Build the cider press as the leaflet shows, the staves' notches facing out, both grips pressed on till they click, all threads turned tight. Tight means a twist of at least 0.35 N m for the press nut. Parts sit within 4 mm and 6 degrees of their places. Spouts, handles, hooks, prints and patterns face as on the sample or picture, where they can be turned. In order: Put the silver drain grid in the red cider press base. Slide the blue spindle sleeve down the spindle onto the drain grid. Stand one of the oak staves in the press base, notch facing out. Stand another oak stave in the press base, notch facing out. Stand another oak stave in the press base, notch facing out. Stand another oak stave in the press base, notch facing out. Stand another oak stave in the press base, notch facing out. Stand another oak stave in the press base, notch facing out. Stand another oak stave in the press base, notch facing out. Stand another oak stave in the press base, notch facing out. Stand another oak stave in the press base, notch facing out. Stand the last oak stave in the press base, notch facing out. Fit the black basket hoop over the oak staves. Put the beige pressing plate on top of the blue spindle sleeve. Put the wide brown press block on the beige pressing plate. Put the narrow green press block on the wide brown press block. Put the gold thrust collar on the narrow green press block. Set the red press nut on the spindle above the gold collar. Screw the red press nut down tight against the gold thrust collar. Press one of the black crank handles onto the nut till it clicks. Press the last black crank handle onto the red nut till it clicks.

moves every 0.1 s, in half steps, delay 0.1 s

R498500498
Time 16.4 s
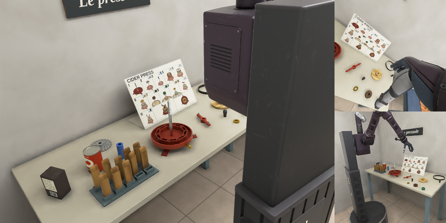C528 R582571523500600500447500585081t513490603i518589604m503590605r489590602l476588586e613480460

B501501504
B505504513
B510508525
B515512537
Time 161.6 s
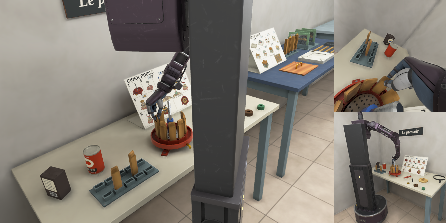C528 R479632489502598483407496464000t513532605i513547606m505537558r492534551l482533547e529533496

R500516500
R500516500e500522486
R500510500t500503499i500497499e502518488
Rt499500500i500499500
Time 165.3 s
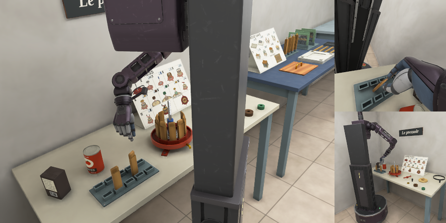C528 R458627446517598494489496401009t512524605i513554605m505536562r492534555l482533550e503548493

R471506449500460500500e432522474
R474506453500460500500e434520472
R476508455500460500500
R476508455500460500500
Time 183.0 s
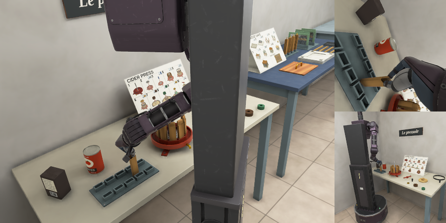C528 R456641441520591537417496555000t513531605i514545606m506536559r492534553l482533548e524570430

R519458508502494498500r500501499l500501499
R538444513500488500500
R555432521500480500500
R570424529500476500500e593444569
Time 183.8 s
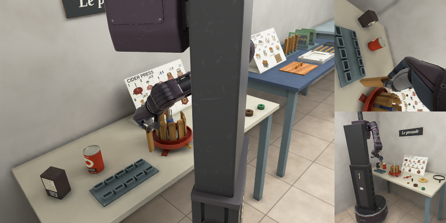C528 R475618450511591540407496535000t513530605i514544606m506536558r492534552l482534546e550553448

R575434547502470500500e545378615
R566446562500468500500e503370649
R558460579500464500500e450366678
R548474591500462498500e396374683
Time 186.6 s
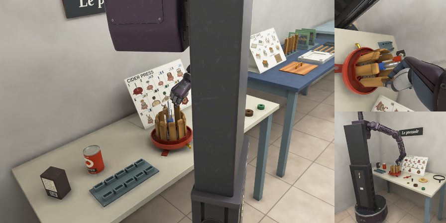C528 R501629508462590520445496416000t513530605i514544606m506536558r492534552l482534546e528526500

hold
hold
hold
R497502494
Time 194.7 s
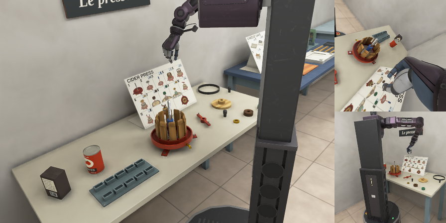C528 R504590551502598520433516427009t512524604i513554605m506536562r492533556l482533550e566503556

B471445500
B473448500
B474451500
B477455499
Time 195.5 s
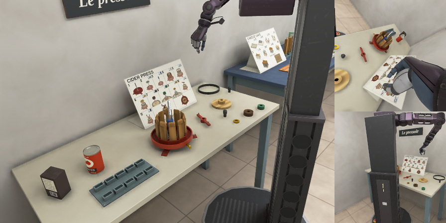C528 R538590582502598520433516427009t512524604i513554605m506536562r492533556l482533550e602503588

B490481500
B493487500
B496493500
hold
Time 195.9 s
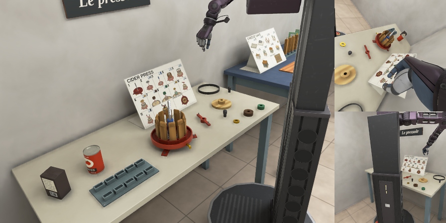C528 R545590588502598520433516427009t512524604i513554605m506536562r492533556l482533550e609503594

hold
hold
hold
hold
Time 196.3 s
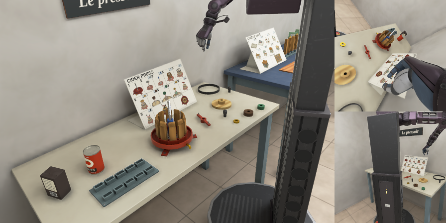C528 R544590588502598520433516427009t512524604i513554605m506536562r492533556l482533550e610503595

hold
R499504496
R498514496e500516500
R498526498e502530500
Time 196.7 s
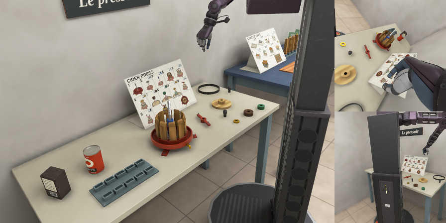C528 R545590588502598520433516427009t512524604i513554605m506536562r492533556l482533550e610503595

R500538498e502542500
R500548498e500546500
R500558498e494550501
R500552498e496548501
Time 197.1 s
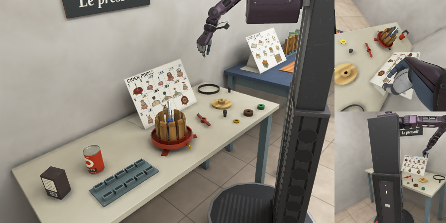C528 R545599588502598520433516427009t512524604i513554605m506536562r492533556l482533550e610510595

R498548498e498546500
R500542498e502544500
R499542496e500544500
R499542496e500544500
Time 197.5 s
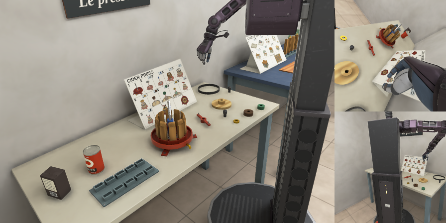C528 R545609588502598520433516427009t512524604i513554605m506536562r492533556l482533550e609520595

R500542498e500544500
R500544498e500544500
R500542498e500542500
R500540498e500542500
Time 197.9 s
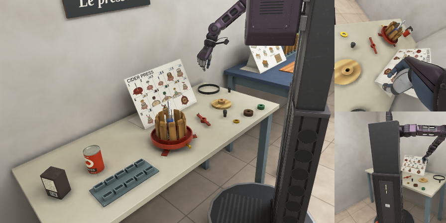C528 R545618588502598520433516427009t512524604i513554605m506536562r492533556l482533550e609529595

R500540498e502542500
R500540498e502544500
R498544498e500546500
R498544498e500546500
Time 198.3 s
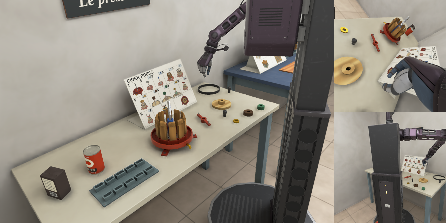C528 R545626588502598520433516427009t512524604i513554605m506536562r492533556l482533550e609537595

R500544498e500546500
R500546498e500546500
R500542498e502544500
R499536496e504542499
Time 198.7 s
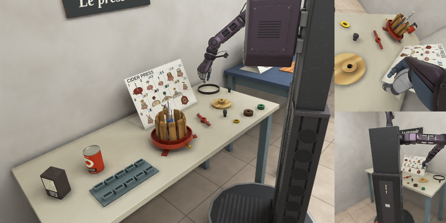C528 R545636588502598520433516427009t512524604i513554605m506536562r492533556l482533550e609546595

R500522498e506532499
R500510498e504518499
hold
hold
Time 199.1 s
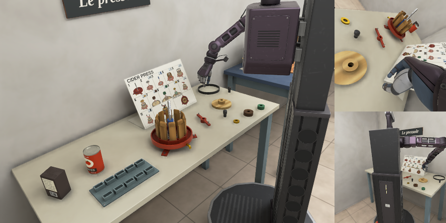C528 R545640588502598520433516427009t512524604i513554605m506536562r492533556l482533550e610553595

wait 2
Ri500501500
Rt500494502i500508502m499500507
Rt500482502i501518502m498509525
Rt500472500i503527500m498530539
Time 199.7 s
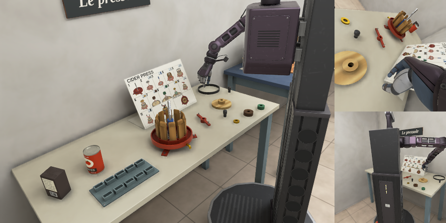C528 R545640588502598520433516427014t512521605i513559606m505536566r492533556l482533550e610553595

Rt500472497i506526497m498548534
Rt500480497i505518497m501539519
Ri505509498m502525503
Rm502513499
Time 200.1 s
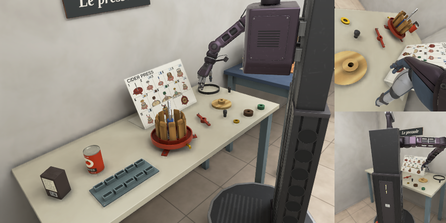C528 R545640588502598520433516427081t512491604i518588604m504580606r492533556l482533550e610553595

Rm501508499
R498502500t500509501i500490501m500489500
R497506508500498498500t500516501i500488501m500487500
R497514523499494496500t500515501i500487500m500488500
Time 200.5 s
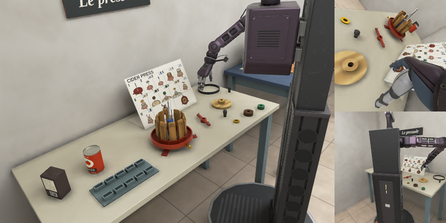C528 R544640589502598520433516427077t512494604i520584605m505582605r492533556l482533550e610553595

R497524543499490492500t500512500i500489500m500488500
R500532561501486490500t500513500i500488500m500488500
R501542574500482488500t500513500i500487500m500488500
R502546578502482488500t500512500i500488500m500489500
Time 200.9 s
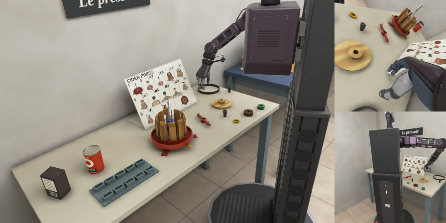C528 R544645598506598520440520422044t512511605i520569605m505567605r492533556l482533550e604556596

R503546574502482488500t501501500i500499500m500499500
R504540564502486488500t501503500i500499500m500498500r500500498l501500498
R504532544503490492500t500501500i500499500m500499500r499500500l501500500
R503522524503494496500t500504499i500496499m500496499r500500499l500500499
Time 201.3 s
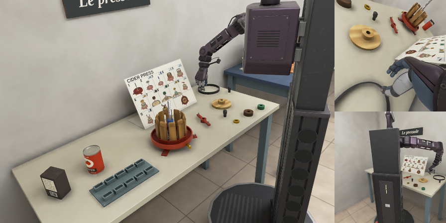C528 R545654613512597521451524416032t513518605i520563605m505562605r492533555l482533549e592564595

R501514510t500502500i500498500m500498500r500500501l500500501
Rt500503500i500499500
R500502498t500501500m500499500
Rt500502500i500499500
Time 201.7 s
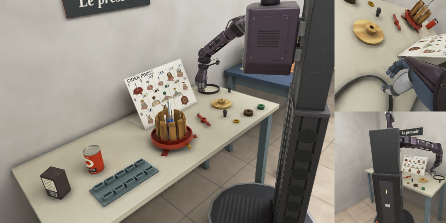C528 R545657615512597523453526416026t513521604i520560605m505559605r492533555l482533550e589567595

Rt499500500i500498500
Rt500503500i500499500
Rt500505499i500498500m500498500r500500498l500500498
R502504498t500499500i500499500m500499500r500501500l500499500
R502514498l500500501
R502524498r500500501l500500501
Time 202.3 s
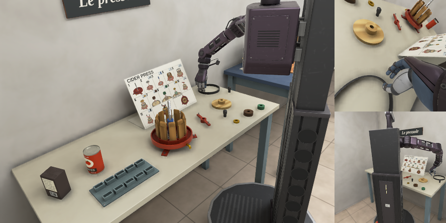C528 R545657615512597523453526416020t513525604i520558605m505557605r492534555l482533549e589567594

R502530498t500502500i500497500m500497500
R502528498t500504500i500496500m500496500
R500520498500500500500t500505500i500496500
R500510498t500504500i500495500m500496500
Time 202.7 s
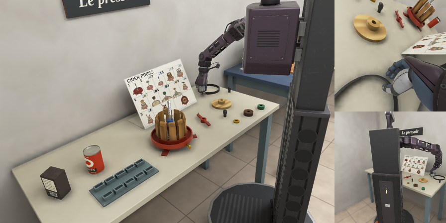C528 R546663615512597523453526416019t513524604i520555605m505555605r492534556l482533550e586571593

Rt500504500m500496500
R502504500t500504500i500497500m500496500
Rt500504500i500497500m500496500
Rt500504500i500497500m500496500
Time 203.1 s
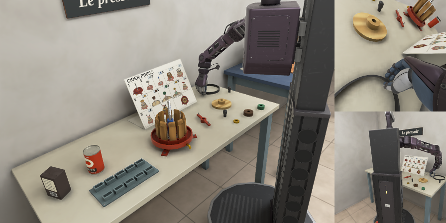C528 R545664614512597522453525416009t513528604i520549605m505550605r492534556l482533550e585572593

Rt500504500i500498501m500496500
Rt500504500i500498501m500496500
Rt500501500i500497501m500496500
Rt500505498i500500499m500499499
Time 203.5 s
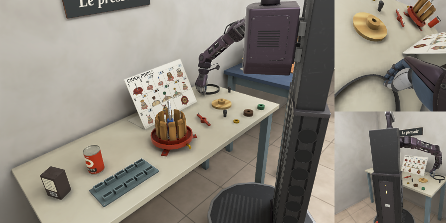C528 R545664614512597522453526416002t513532605i520545605m505546605r492534556l482533550e585572593

Rt502522490i498492496m500492495r500500498l500500498
Rt505536478i497485491m499486490
R502496500t507539473i496481489m498483488r500500497l501500498
R502486498l501501498
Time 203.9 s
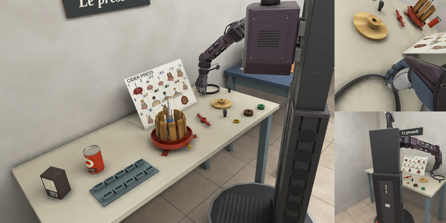C528 R546664615512597522453526416000t513534604i519544604m506544604r492534554l482533549e585572593

R500472498m498482488r500500498
R500454498i497482490r500500498l500500498
R500448498r500500498l500500498
R500454498
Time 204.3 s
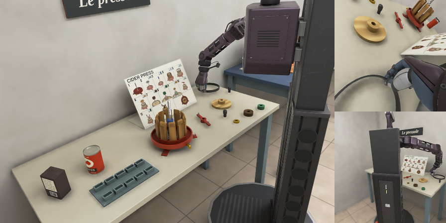C528 R546659615512597522453526416000t513534604i519543604m505544604r492534552l482534547e588569594

R500468498r500500498l500500498e509476505
R500482498
hold
Rr499501498l500501499
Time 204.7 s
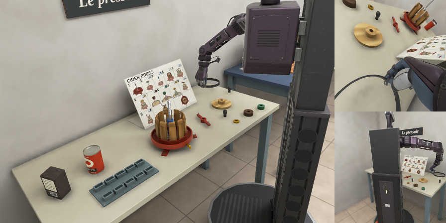C528 R546653615512597522453525415000t513534604i519544604m505544604r492534549l482533544e591564595

hold
hold
R497490492
R496480484
R493460473502502500500
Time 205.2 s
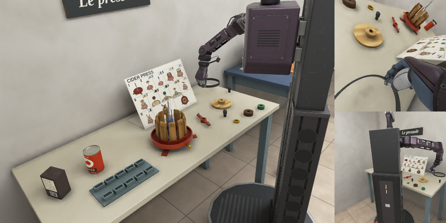C528 R546653614512597522453525415000t513534604i519543604m505544604r491534548l482534543e591564595

R489440459502504500500t506537474i497483491r500501499l500501499
R485420445502506500500
R482408436500506498500
R479404432500506498500
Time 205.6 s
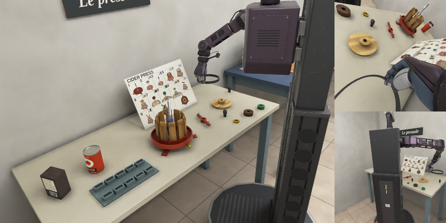C528 R544642607513597523451526417000t513534604i519544604m505544604r491535547l482535543e598557596

R479402432500506500500
R482404434502508500500
R481404432500508500500
R477410428500508498500
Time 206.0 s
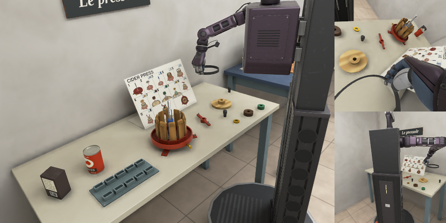C528 R540623594514596523447526419000t513534604i519544604m505544604r491535547l482535543e605551596

R473420427500506498500
R466438420500506498500
R459458413500506500500
R450478406500508500500e437498508
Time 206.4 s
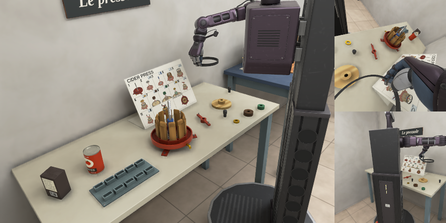C528 R535607579515596522444527422000t513534604i519544604m505544604r491535547l482535543e604549596

R443492398500508498500e420498506
R440498397502508500500e407498502
R440500395502508500500e401506494
R440498397500508500500e396504487
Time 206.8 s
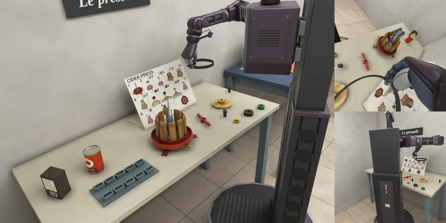C528 R524604560516596522440527425000t513534604i519543604m505544604r491535547l482535543e588549597

R442498396500508500500
R442498396500508500500
R442498396500508500500
R442498396500508500500
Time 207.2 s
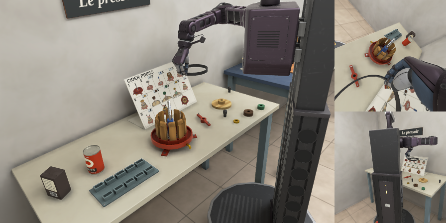C528 R512604539517596521436527428000t513534604i519544604m505544604r491535547l482535543e566550593

R440498397502508500500
R443498398502506500500
R442498396500506500500
R442498396500508500500e413500420
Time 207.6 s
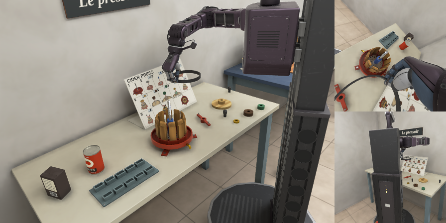C528 R500604519519596521432528432000t513534604i519543604m505544604r491535547l482535543e545551581

R443498398502508500500e421498415
R445504402502508500500e431500414
R448512406500506502500e441506415
R456530421500506502500
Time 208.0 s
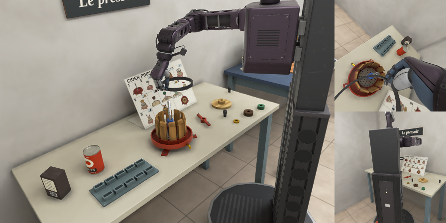C528 R489605498520596520429528436000t513534604i519543604m505544604r491535547l482535543e528552564

R466548440500506500500
R479566462
R488574481
R495566493
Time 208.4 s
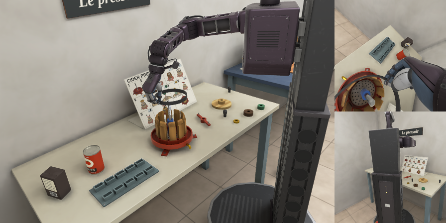C528 R482614485521596519427528438000t513534604i519543604m505544604r491535547l482535543e522557550

R500548498
R502530500
R502518500
R502508500502502500500
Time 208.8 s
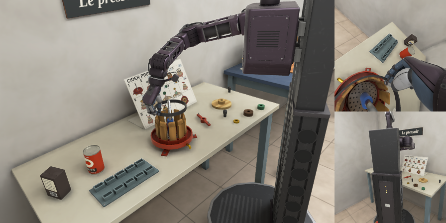C528 R481624484521596519426528438000t513534604i519543604m505544604r491535547l482535543e522564548

hold
R502500498
hold
hold
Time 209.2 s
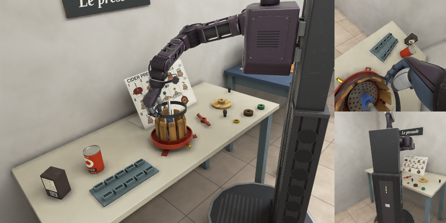C528 R481626484521596519426528439000t513534604i519543604m505544604r491535547l482535543e522565548

hold
hold
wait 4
R504500503499500506500
R507504507495502511500
